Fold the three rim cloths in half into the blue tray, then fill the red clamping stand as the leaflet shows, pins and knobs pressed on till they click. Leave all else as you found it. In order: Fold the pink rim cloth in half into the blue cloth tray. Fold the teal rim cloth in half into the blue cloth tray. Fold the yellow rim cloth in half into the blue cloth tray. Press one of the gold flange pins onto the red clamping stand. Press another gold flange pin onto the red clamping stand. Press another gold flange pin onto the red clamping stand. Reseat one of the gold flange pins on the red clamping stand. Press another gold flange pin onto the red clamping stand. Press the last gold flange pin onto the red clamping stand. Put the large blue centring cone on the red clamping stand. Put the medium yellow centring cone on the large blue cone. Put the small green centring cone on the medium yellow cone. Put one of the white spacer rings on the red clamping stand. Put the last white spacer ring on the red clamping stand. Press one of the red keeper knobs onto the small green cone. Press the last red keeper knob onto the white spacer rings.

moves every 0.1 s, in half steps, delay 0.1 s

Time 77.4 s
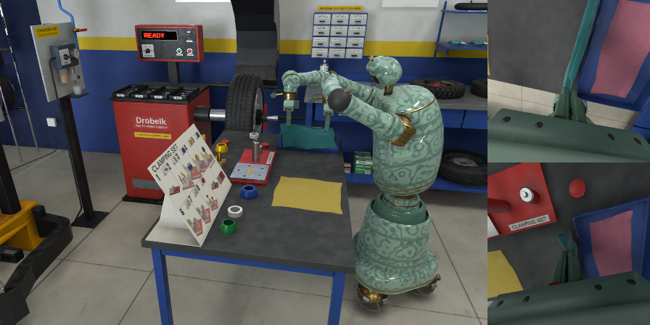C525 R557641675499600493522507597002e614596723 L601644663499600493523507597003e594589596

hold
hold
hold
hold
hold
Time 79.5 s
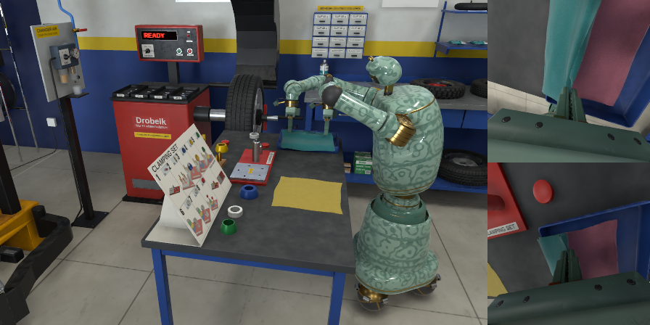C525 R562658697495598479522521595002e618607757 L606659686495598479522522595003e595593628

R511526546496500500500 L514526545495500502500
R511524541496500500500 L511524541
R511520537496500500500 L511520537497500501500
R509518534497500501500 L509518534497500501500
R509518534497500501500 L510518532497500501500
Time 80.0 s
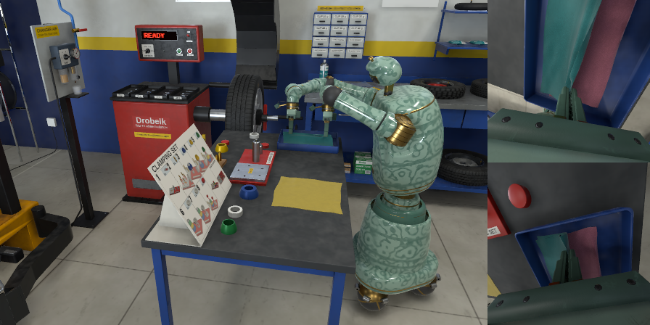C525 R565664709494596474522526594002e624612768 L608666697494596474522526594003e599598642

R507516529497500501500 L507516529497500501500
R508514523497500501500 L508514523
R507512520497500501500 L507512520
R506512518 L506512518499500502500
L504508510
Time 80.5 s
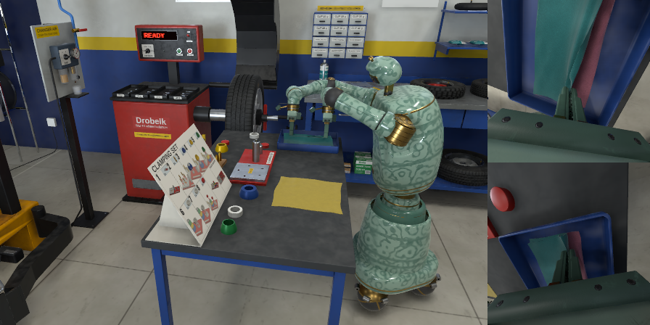C525 R566668716493596472521529593002e628616774 L610670704494596472522529593003e603601650

R503502503 L503502503
hold
hold
R500498500500500500532 L500498500500500500531
hold
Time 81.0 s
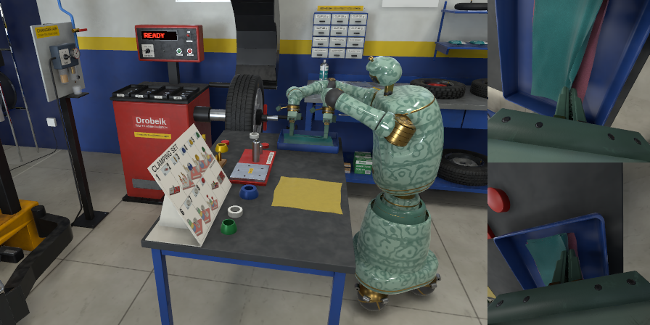C525 R567670717493596472521529593002e629616776 L610671706493596472521529593003e604602652

hold
L503500499
R502498501500500500503 L502498501501500498503
R502492505503500499500 L502492505503500499500e496506498
R502486510507500499503 L502486510507500499503
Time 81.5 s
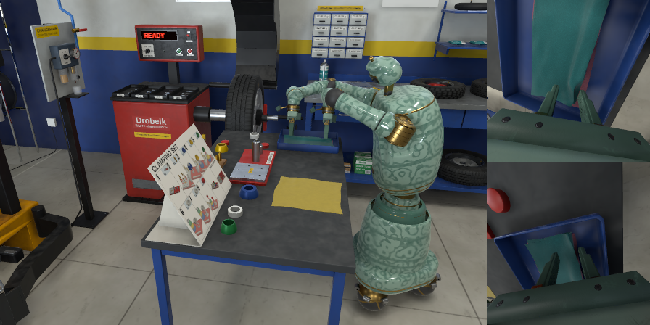C525 R567669717493596472521529593037e629616775 L611671706493596472522529593037e604602652

R504482512510500498500 L504484512509500499500
R504478512510500498505 L504478512510500498505
R503456508517500496500 L503458508517500496500
R502438501524500495507 L502438501525500493507
R497436481526500496500 L499438482524500495500
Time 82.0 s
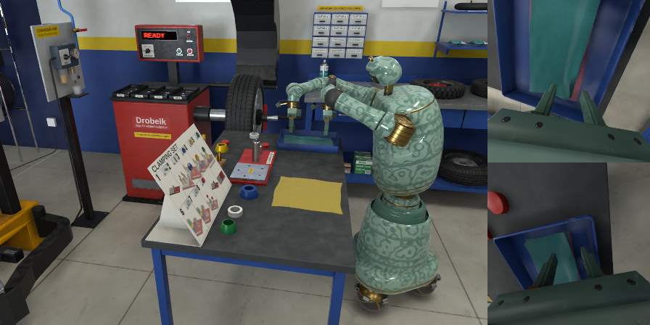C525 R567664720496598480522520595045e628611774 L611666709495598480522520595045e603601649

R493450469521500496508 L493450469519500495508
R491458464518500494500 L491460464517500496500
R491462466515500495500 L491464464515500495500
R495476476510500498500 L497476477510500498500
R499490491
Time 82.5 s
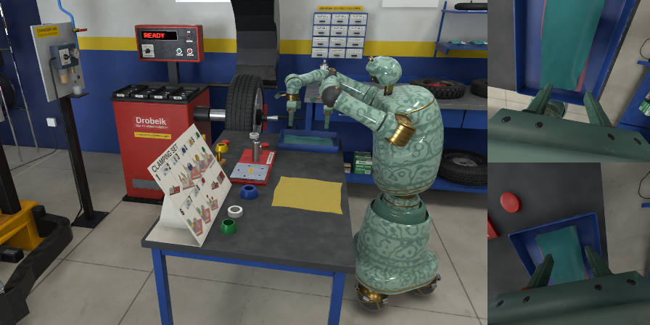C525 R566651713500600498522502597060e623598759 L609653702499600499523501597060e596595632

L502500501
L502500501
hold
hold
B500502500
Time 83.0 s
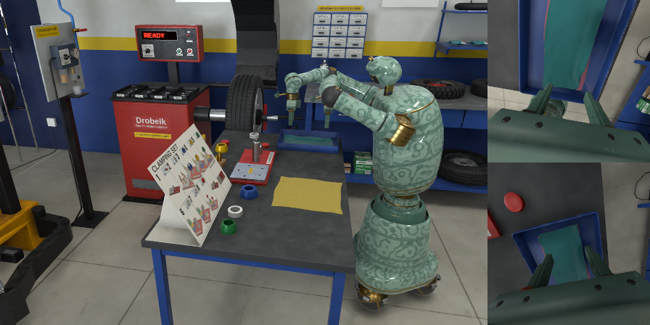C525 R565650712500600500522500597060e622597757 L609652701500600500523500597060e595595630

B500509500
B499518500
B499529500
R502498494 B498538500
B498547499
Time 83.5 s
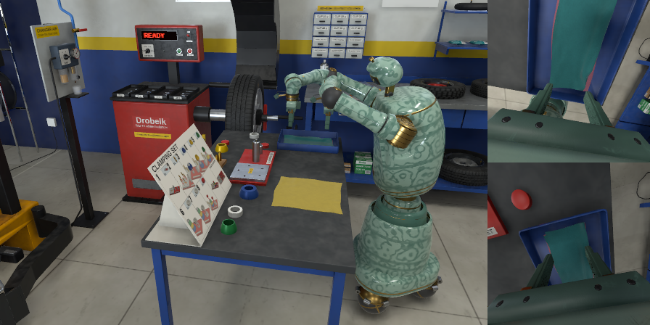C525 R564650706500600499522500597060e621598751 L608652694500600500523500597060e594595623

B498554499
B498561499
B497565499
B497569499
B497571499
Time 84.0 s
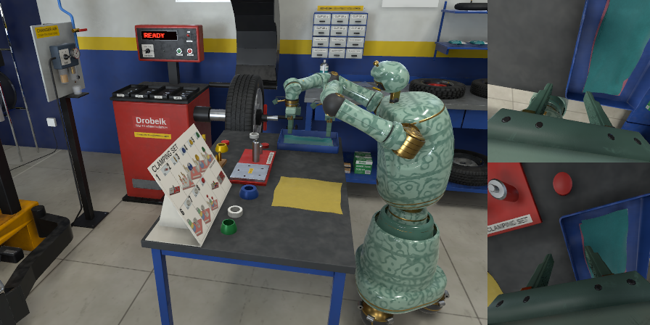C525 R560650677500600500523500597060e617598723 L604652666500600500523500597060e589595595

B498571499
B498569500
B497566499
B497562499
B498556499
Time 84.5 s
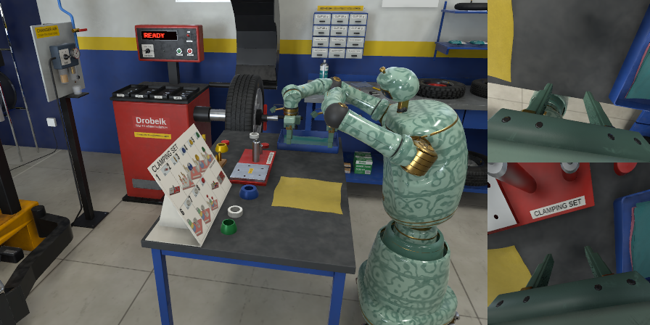C525 R554650642500600500523500597060e611598687 L598652631500600500523500597060e583595560

B498548500
B498540500
B499531500
B499521500
B500511500
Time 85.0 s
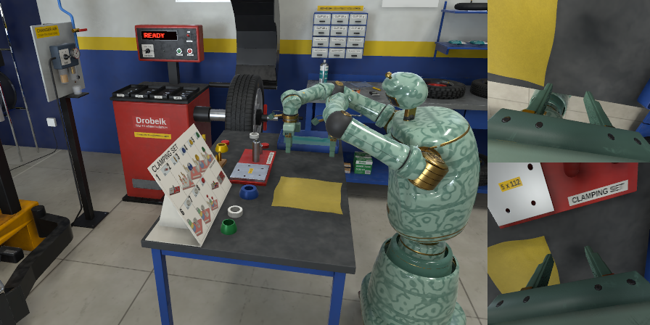C525 R550650619500600500523500597060e607598664 L594652607500600500523500597060e579595537

hold
hold
hold
hold
hold
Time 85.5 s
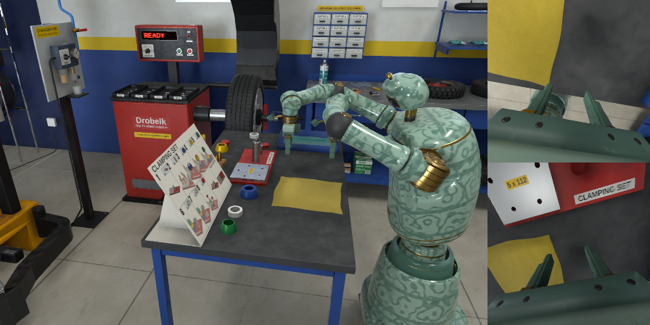C525 R550650617500600500523500597060e607598661 L593652605500600500523500597060e579595534

hold
R495508461 L494508463
R487518423500500500497 L488518426500500500497
R484524400500500500500 L483524402
R485522402 L484524404
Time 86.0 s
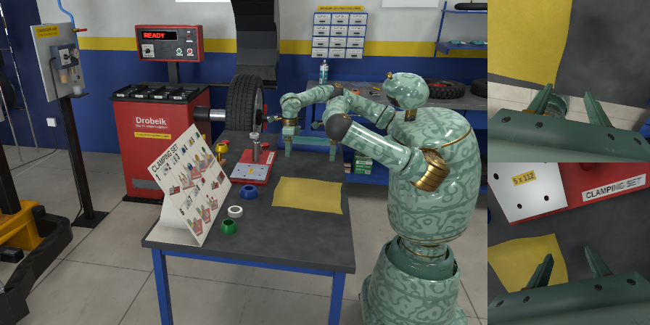C525 R548652610501600500523500597057e603599656 L592654598500600500523500597057e576595528

R485522407497500503500 L485522407e483516411
R486522405 L485522407e487522408
R484524404 L483524406498498499500e492524406
R485526407499498502497 L484528409497498501497e498526412
R488550426 L488550426
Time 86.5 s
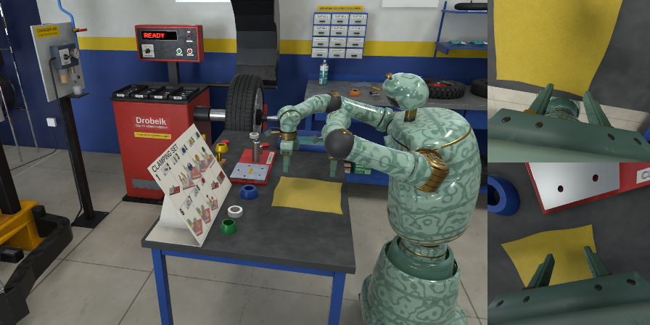C525 R544658585500600499523501597057e596604636 L588660574500600501523499597057e572600503

R491570449 L490568446
R493554475 L495552472498500499500
L498520490
hold
hold
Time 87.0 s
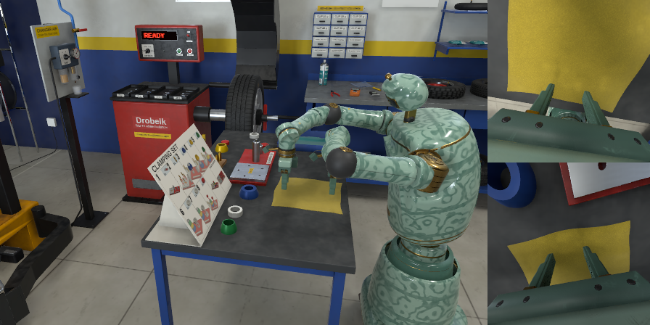C525 R542670573500600499523501597054e594612624 L586671562500600500523500597054e571609492

R500520500500504500500 L500520496500504500500
R501538498500508500500 L499536493500508500500
R501540498 L498536495
R502524501 L498522499
R502510501 L502510501
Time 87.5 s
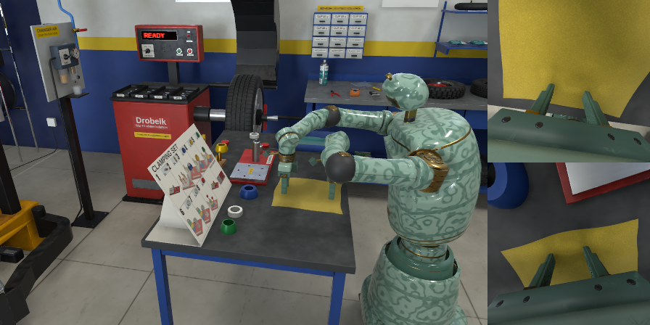C525 R542675573500600498526502597054e593615625 L585677561500600500526500597054e570613491

hold
hold
hold
hold
R503508499500500500494 L500504500500500500494
hold
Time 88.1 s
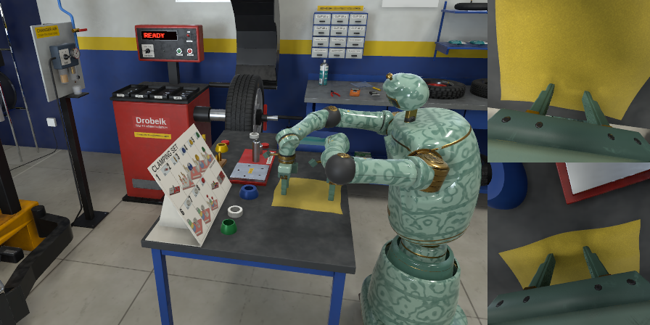C525 R542676573499600499526501597054e593615624 L585678561500600500526500597053e570613491

hold
hold
R502508501498500499493 L500506500500500500493
hold
R501508498498500499493 L501504498498500499494
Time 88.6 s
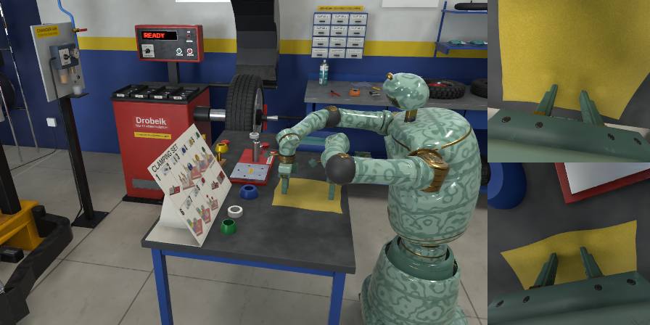C525 R542676573499600499526501597042e593615625 L585678561499600500526500596042e570614491

hold
L501506498500500500497
R502508496498500499493 L501506498500500500493
hold
R501508498498500499493 L501504498498500499493
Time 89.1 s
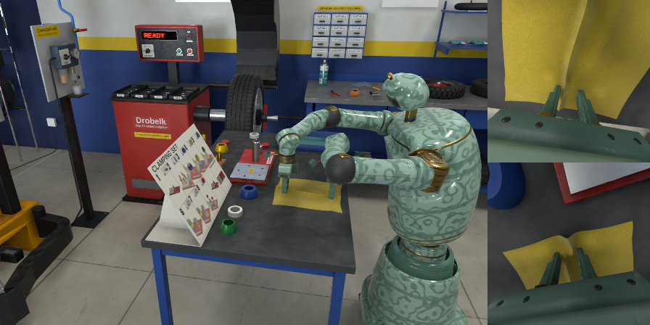C525 R542676573500600499526501596031e593615625 L585678561500600500526500596031e570614491

hold
hold
R500508496500500500493 L499506497500500500493
hold
R500508496500500500493 L499504497500500500493
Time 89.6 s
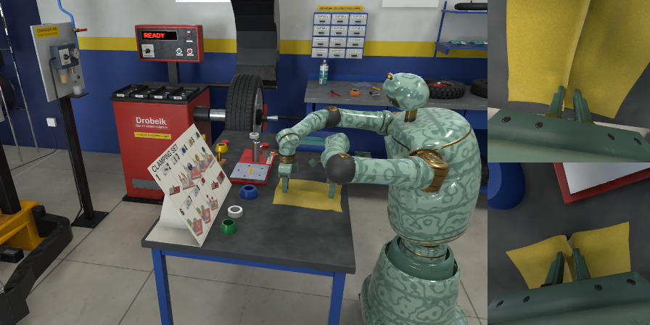C525 R542676573500600499526501596019e593615625 L585678561500600500526500596019e570614491

hold
hold
R501508498498498499495 L501506498498500499495
hold
R500508500500500500495
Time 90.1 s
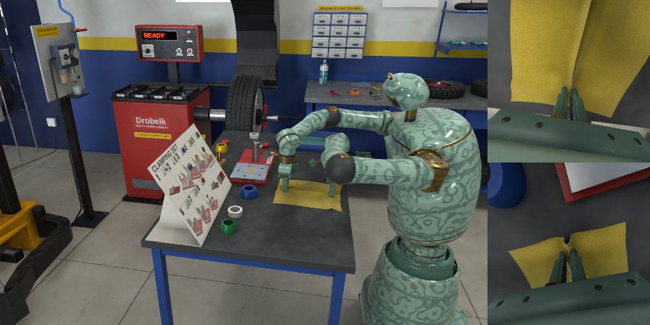C525 R542676573500600499526501597010e593615624 L585678561500600500526500596007e570614491

R500508500500500500495
hold
hold
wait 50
R498494499 L500492500
R498480499 L500480500
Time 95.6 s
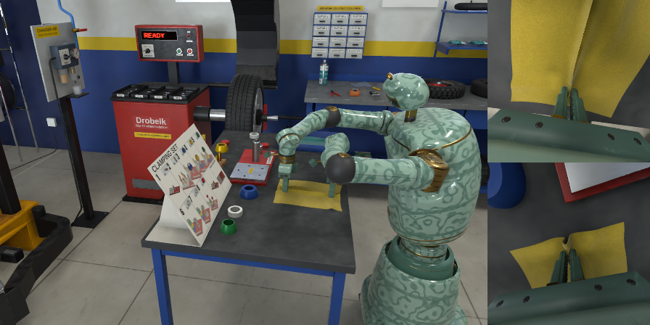C525 R542676573500600499526501596005e593615625 L585677561500600500526500596007e570613491

R498470499 L500470500500500500495
R502462501 L503464499
R502456501497500501500 L503458499499498502500
R500450500497498501500 L502452501497498501500e508466501
R500446500497498501500 L501446503496498500500e509462504
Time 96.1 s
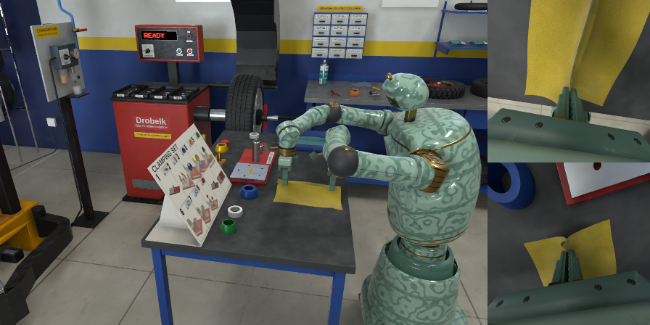C525 R542667573500600498526502597003e594611625 L585669561499600499526501597003e571607491

R501446498497498501500 L501446503496498500500e511462511
R501446498497498501500 L504446502496498500500
R501446498497498501500 L504448502496498500500
R500446500497498501500 L502446501496498500500
R500446500497498501500 L502446501496498500500
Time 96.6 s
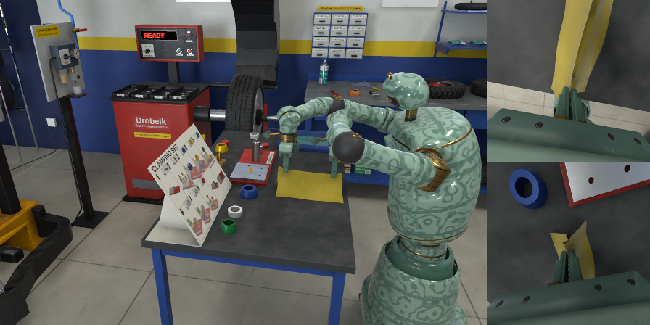C525 R542653573499600495524505597003e596603624 L585655562499600496524504597003e575597493

R500446500497498501500 L501446503497498501500
R501448498497498501500 L501450503497498501500
R501468498 L502468501497498501500
R500488500
hold
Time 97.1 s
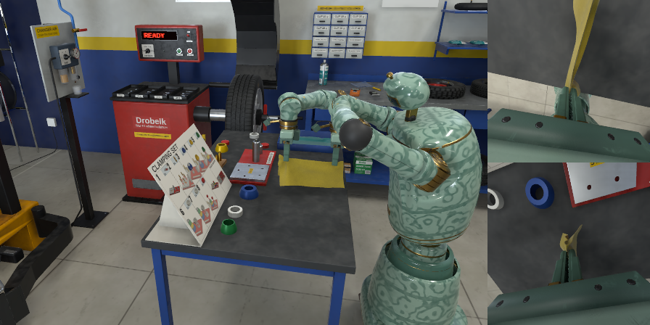C525 R542642572498600493522507597003e598597622 L585643562498600493522507597003e579587494

hold
hold
hold
hold
hold
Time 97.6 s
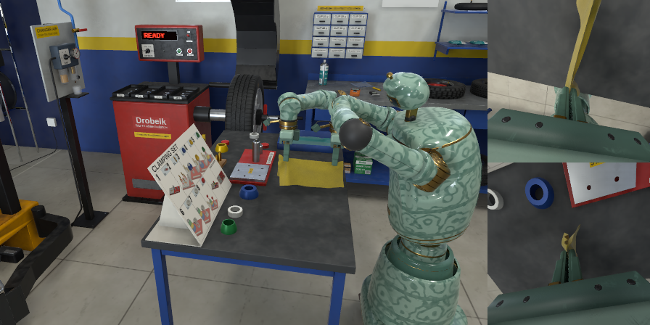C525 R542642572498600494522507597003e598597622 L585644562498600493522507597003e579587494

hold
hold
hold
hold
hold
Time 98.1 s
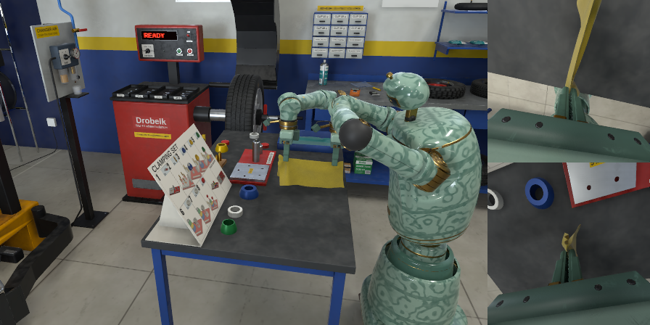C525 R542642572498600494522507597003e598597622 L585644562498600493522507597003e579587494

hold
hold
B500495500
B501487500
R503498503 B501477500
